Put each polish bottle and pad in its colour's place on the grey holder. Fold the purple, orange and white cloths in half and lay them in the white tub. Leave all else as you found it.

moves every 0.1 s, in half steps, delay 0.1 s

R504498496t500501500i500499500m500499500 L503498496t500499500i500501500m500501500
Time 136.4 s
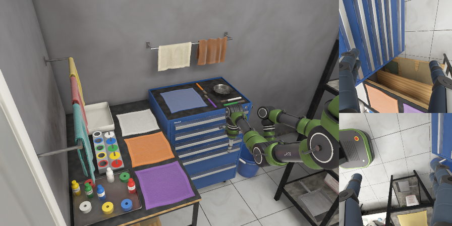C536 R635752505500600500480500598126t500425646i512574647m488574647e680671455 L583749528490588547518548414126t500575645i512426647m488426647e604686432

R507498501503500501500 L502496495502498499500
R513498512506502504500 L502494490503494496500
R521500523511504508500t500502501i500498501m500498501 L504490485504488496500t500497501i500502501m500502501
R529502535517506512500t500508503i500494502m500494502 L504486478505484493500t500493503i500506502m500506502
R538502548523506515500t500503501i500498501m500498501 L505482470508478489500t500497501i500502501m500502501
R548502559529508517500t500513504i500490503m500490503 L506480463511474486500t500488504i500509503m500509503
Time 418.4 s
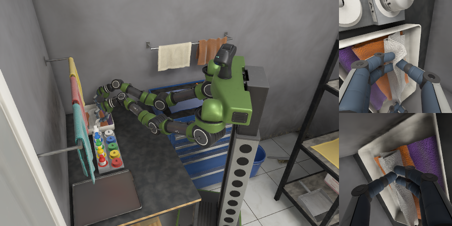C536 R367758630455589498589545505000t500494641i512506643m488506644e488733604 L379758586446584494417446491000t500509643i512491644m488492644e486724530

R504498498t500519489i500485493m500484492 L504498498502500499500t500477487i500518492m500516493
R504498500501502497500t500508496i500495498m500494497 L504500498501500497500t500490495i500507497m500506498
Rt500491503i500509502m500509502 Lt500506501i500494501m500493501
R507498501500502496500t500488504i500511503m500511503 L505498497501500497500t500510502i500492502m500491502
R506496499501502497500t500480504i500518503m500518503 L507496496t500517502i500485502m500484502
R509494500501504497500t500490503i500509502m500508502 L508492498501500497500t500510502i500491502m500490502
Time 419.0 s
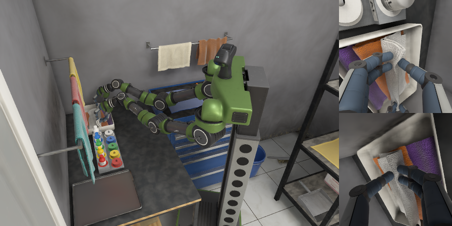C536 R367758631457590498590543504011t500486644i512513646m488514646e488732604 L380758587447585494416447491012t500515644i512486645m488486645e486723530

R509490500501502497500t500490500i500511500m500510500 L511490499502500495500t500510501i500490501m500490501
R511486499500502496500t500497500i500503500m500503500 L512486501501500493500t500504500i500495500m500495500
R512480501500500496500t500493500i500507500m500508500 L514482502501500493500t500506500i500493500m500494500
R512474501502500495500t500497500i500503500m500504500 L514474502502500490500i500496500
R513468500501498493500t500493500i500507500m500507500 L518468500501500488500t500506500i500494500m500494500
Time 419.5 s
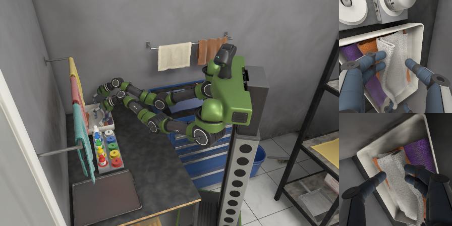C536 R369756631459591499591541503036t500473646i512525647m488526647e488732604 L381756587451587495414451490037t500528645i512473647m488473646e486723530

R515462499501496493500t500497500i500503500m500503500 L520460499501500488500t500504500m500496500
R517458498499496494500t500495500i500506500m500505500 L523456497502500490500t500504500i500495500m500495500
R519456497500494496500 L525456496501500493500t500503500m500497500
R514466497i500503500 L521468496
R509482496501498497500
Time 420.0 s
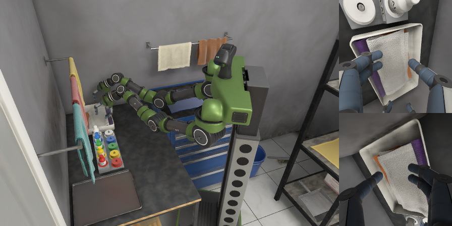C536 R372748632463593498593537506048t500467646i512532647m488532647e487730606 L385748588457590496410457490049t500533645i512467647m488467647e485721531

hold
R501498497
hold
hold
R508488498500498500500t500498500i500502500m500502500 L507490496502500499500t500501500i500499500m500498500
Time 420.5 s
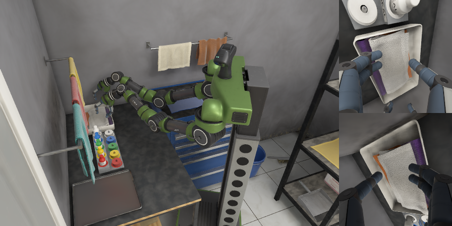C536 R372747632464593498593536506049t500466646i512533647m488533647e486729606 L386747588458590495410457490050t500534645i512467647m488467647e486721531

R513480498t500496500i500504500m500504500 L514482497501500497500t500504500i500496500m500496500
R519468497501496502500t500496500i500504500 L523470497
R523460497499496503500t500497500m500504500 L529460499500498496500t500504500i500496500m500496500
R530450496499494503500t500495500i500505500m500505500 L536450500502496495500t500505500i500495500m500495500
R535442498498494501500t500496500i500504500 L540444500502496495500
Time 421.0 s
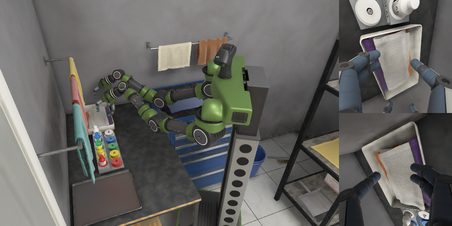C536 R375742632463593497593537508057t500462646i512536647m488537647e487730606 L390743588459591496409459490058t500538645i512463647m488463646e487722531

R538438496500492500500t500493500i500508500m500507500 L547440499502496495500t500506500i500493500m500494500
R544436498500492500500t500497500i500504500m500504500 L549440500502496495500t500503500i500496500m500496500
R548440498501492502500t500492500i500508500m500508500 L554442500500496496500t500507500i500493500m500493500
R552444501500492500500t500496500i500504500m500504500 L555444499t500504500i500497500m500496500
R555448502500492500500t500491500i500508500m500508500 L558446500499496498500t500508500i500492500m500492500
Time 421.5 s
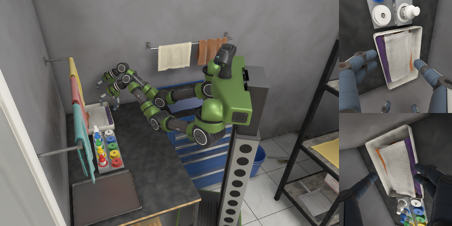C536 R383730632463593495592538513073t500454646i512545647m488545647e488730608 L399731588463593496408462486073t500545645i512456647m488456647e489721534

R556448501t500496500i500504500m500504500 L558448500t500503500i500496500m500497500
R555450499500494500500t500492500i500508500m500508500 L556450501t500508500i500491500m500492500
R554452500499494498500t500496500i500504500m500504500 L553452498500498500500t500503500i500496500m500496500
R547458501499494498500t500494500i500507500m500507500 L548456498t500507500i500493500m500492500
R540464500499494498500t500496500 L542462499500496500500t500504500i500497500m500496500
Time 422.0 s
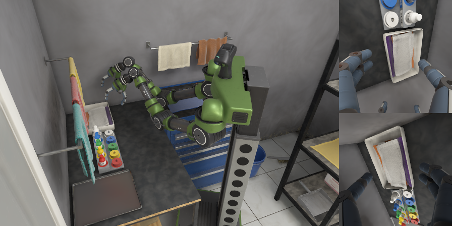C536 R394720632463593493591538517090t500446646i512553647m488553647e490732611 L411720589463593495408463485089t500553645i512447647m488448647e493722537

R531472500t500496500i500505500m500505500 L533470499t500505500i500495500m500495500
R524478499500496500500 L526478498
hold
L507494496t500501500
R503496496 Lt500501500
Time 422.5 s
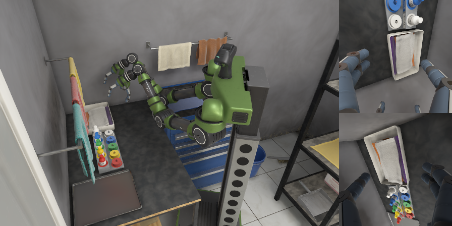C536 R400715633463593492591538520099t500442646i512558647m488558647e491731614 L416715589463593494409463484099t500558645i512442647m488443647e495721539

hold
hold
hold
hold
L504498498
L502498499
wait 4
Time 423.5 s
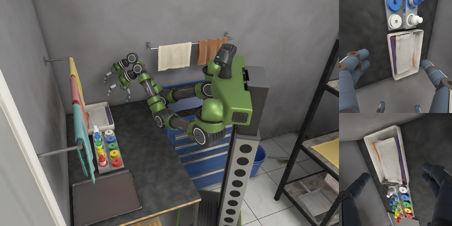C536 R400715632463593492591538520099t500442646i512558647m488558647e491731614 L416715589463593494409463484100t500559645i512442647m488442647e495721539

hold
hold
hold
hold
hold
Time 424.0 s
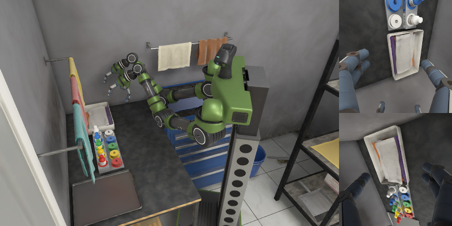C536 R400715632463593492591538520099t500442646i512558647m488558647e491731614 L416715589463593494409463484100t500559645i512442647m488442647e495721539

hold
hold
L503498496
done
